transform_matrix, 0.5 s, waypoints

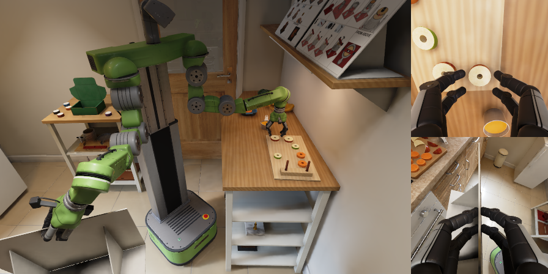R 362 -624 1124, -44 -53 -72, -87 45 20, 0, tips 18 -6 145, 18 7 145, -18 8 145, -18 -5 145. L 402 527 916, 0 0 -100, -82 -58 0, 51, tips 18 33 146, 18 -34 146, -18 -34 147, -18 34 146. Base. Camera 947 -553 1662, -62 56 -55, 70 72 -5
right matrix: -0.223 -0.869 -0.442 0.362 -0.718 0.453 -0.528 -0.624 0.659 0.200 -0.725 1.124; gripper: 0.000; thumb: 0.018 -0.006 0.145; index: 0.018 0.007 0.145; middle: -0.018 0.008 0.145; ring: -0.018 -0.005 0.145
left matrix: 0.575 -0.818 0.002 0.402 -0.818 -0.575 -0.003 0.527 0.003 0.000 -1.000 0.916; gripper: 0.051; thumb: 0.018 0.033 0.146; index: 0.018 -0.034 0.146; middle: -0.018 -0.034 0.147; ring: -0.018 0.034 0.146
base: 0.000 0.000 0.000

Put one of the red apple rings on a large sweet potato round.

right matrix: -0.222 -0.868 -0.443 0.362 -0.717 0.453 -0.529 -0.624 0.660 0.201 -0.724 1.124; thumb: 0.018 0.007 0.138; index: 0.017 -0.016 0.131; middle: -0.018 -0.015 0.131; ring: -0.019 0.012 0.137
left matrix: 0.575 -0.818 0.002 0.401 -0.818 -0.575 -0.003 0.526 0.003 0.000 -1.000 0.886; middle: -0.018 -0.033 0.147
